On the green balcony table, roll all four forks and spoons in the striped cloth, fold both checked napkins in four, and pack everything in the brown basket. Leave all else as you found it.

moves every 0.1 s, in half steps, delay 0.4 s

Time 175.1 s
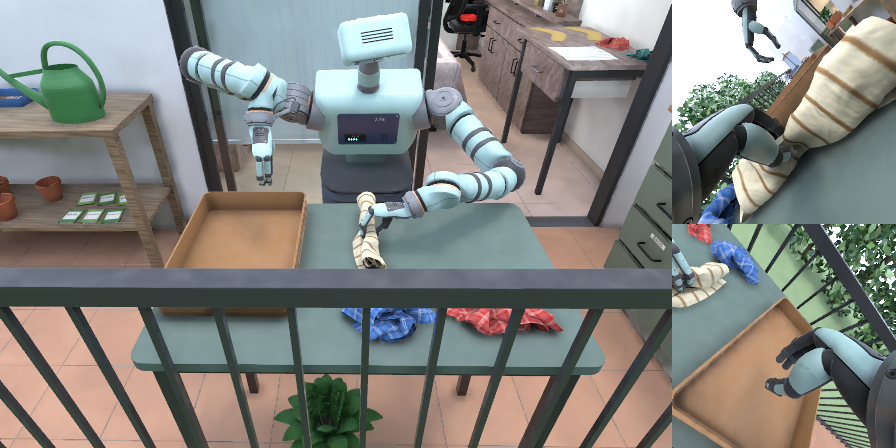C536 R462620467500599510495510401025t513521605i518558605m503557605e411576542 L519652450454588488588547510000t514467604i518455605m503457604e615641500

L495500503501500481500
L495502503502500483500
L496502500502502483500
L496500500502500480500
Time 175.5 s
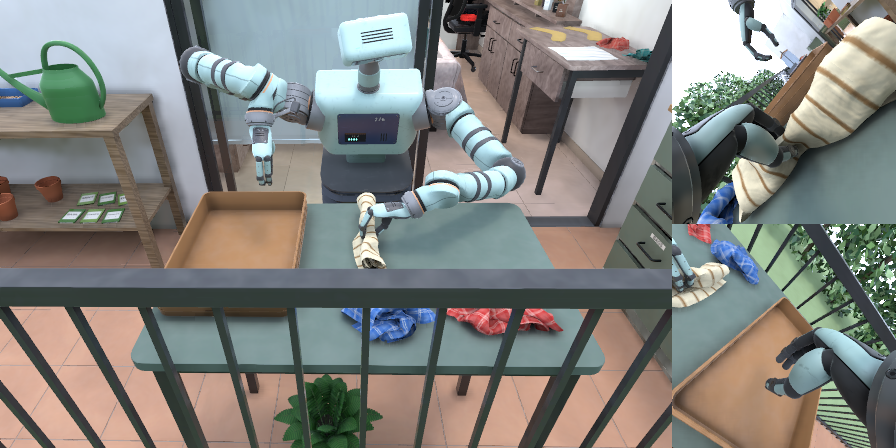C536 R462620467500599510495510401025t513521605i518558605m503557605e411576542 L518653450459591488590542510000t514467604i518455605m503457604e614639499

L495498503503500477500
L492498502503500477500
L492498502503500477500
L492498502505500476500
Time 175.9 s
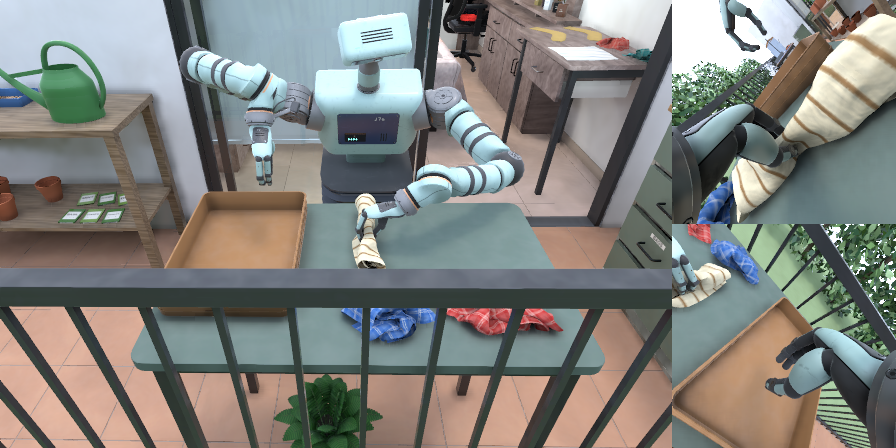C536 R462620467500599510495510401025t513521605i518558605m503557605e411576542 L517654450473596490595528511000t514467604i518455605m503457604e610633496

L492498502505500476500
L492498502503500477500
L495498503501500486500
L499496503
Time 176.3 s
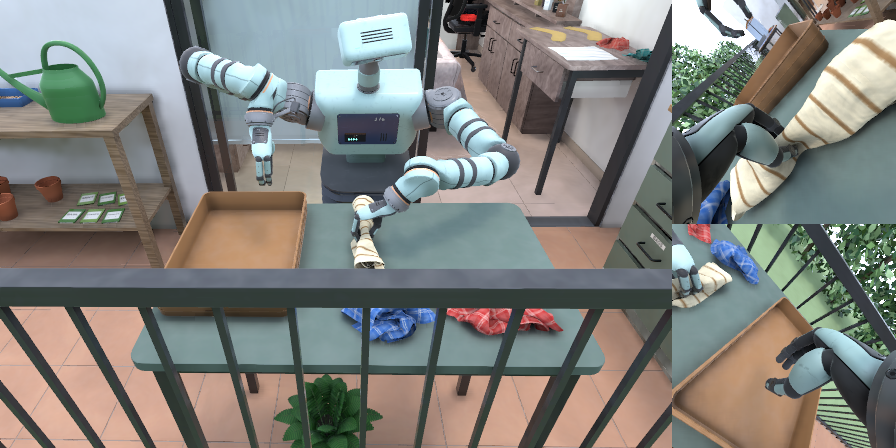C536 R461620467500599510495510401025t513521605i518558605m503557605e411576542 L516655450490599493599511511000t514467604i518455605m503457604e604626493

hold
hold
hold
Lm501504498
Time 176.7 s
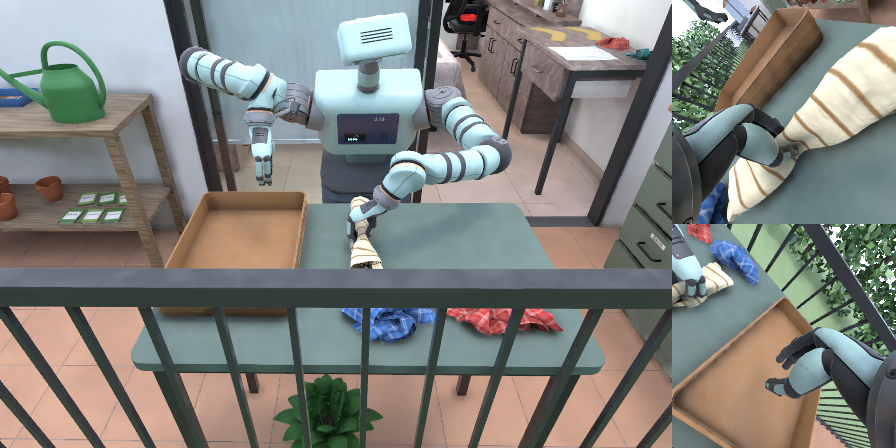C536 R461620467500599510496510401025t513521605i518558605m503557605e411576542 L515655450501600495599500511000t514467604i518455605m503457604e599622492

Lt500488496i499508497m501502499
Lt499497499i500501499m500497500
Lt499505500i500494500m500492501
Lt499506501i500493501m500492501
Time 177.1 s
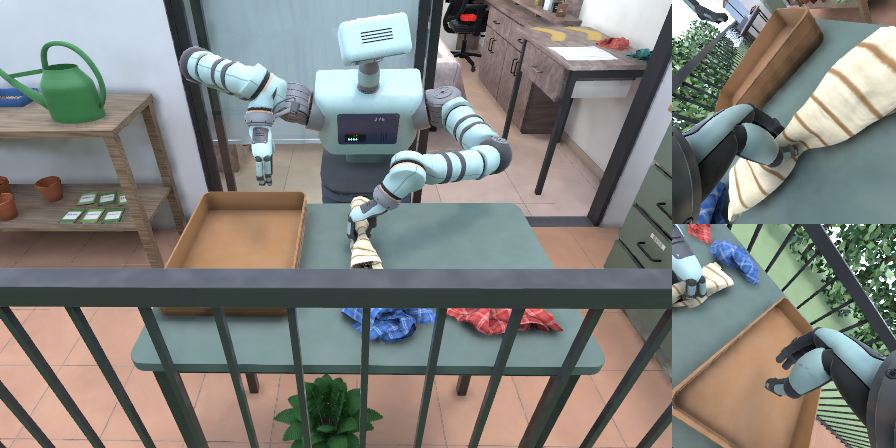C536 R461620467500599510495510401025t513521605i518558605m503557605e411576542 L515655450501600494599500511000t514467604i518455605m503457604e599622492

Lt499507501i500493501
Li500495500
Lt500504500i500494500m500497500
hold
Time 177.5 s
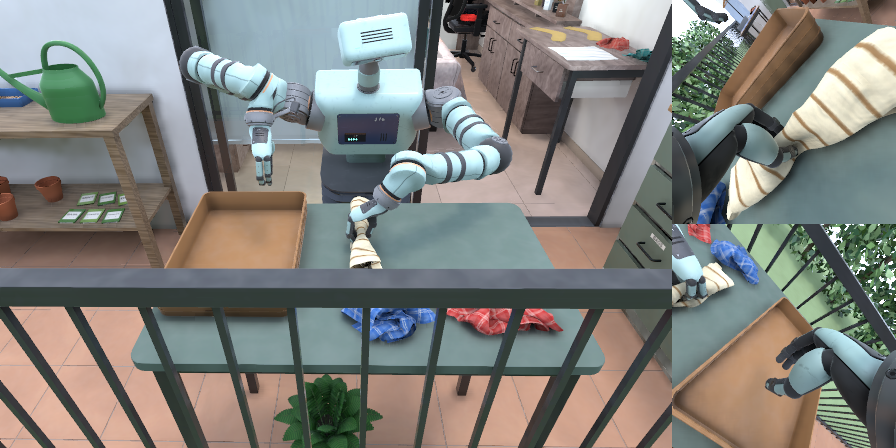C536 R461620467500599510495510401025t513521605i518558605m503557605e411576542 L515655450501600494599500511007t513470604i518451605m503450605e599622492

Li500495500
Lt500503500i500496500m500498500
Lt500503500i499495500m500496500
Lt500503500
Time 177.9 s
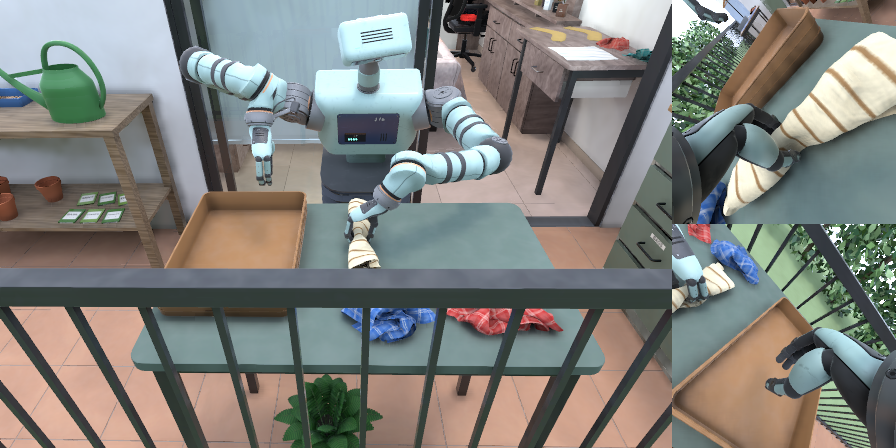C536 R461620467500599510495510401025t513521605i518558605m503557605e411576542 L515655450501600494599500511017t513475604i518445605m503446605e599622492

hold
Lt500503500i500496500m500496499
Lt500504500i501496500m500496499
Lt500503500
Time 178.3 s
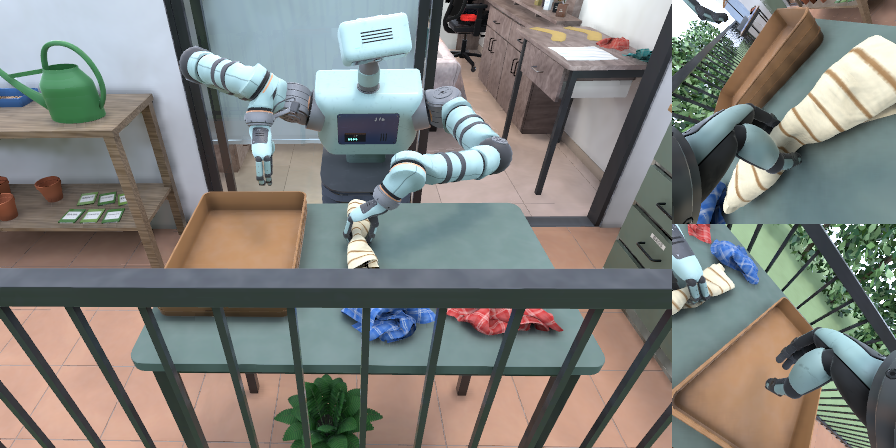C536 R461620467500599510495510401025t513521605i518558605m503557605e411576542 L515655450501600494599500511024t513478604i517440605m503442605e599622492

Lm500499500
Lt500504500i500496500m500497500
L501494502i500496500
Lt500504500i500495500m500496500
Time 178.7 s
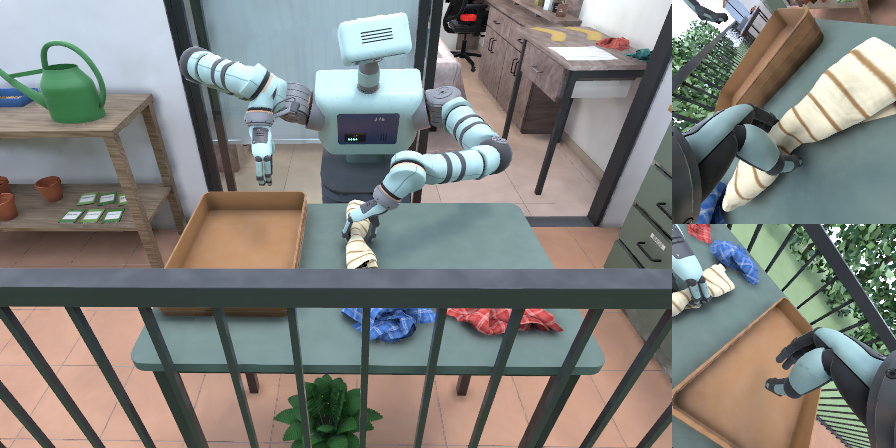C536 R461620467500599510495510401025t513521605i518558605m503557605e411576542 L515655450501600494599500511030t512481604i517437605m503438605e599622492

Lt500504500i500495500m500495500
L500496504m500495501
hold
Lt500504500i500496500m500496500
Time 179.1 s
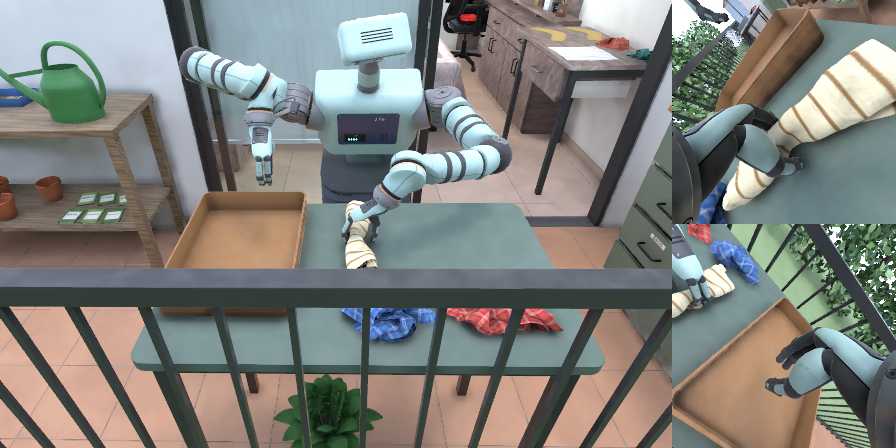C536 R461620467500599510495510401025t513521605i518558605m503557605e411576542 L515655450501600494599500511037t512484604i518434605m503435605e599622492

Li500498500m500499500
L503494501i500500501
Li500501500m500501500
Lt501504500i500499500m500498500
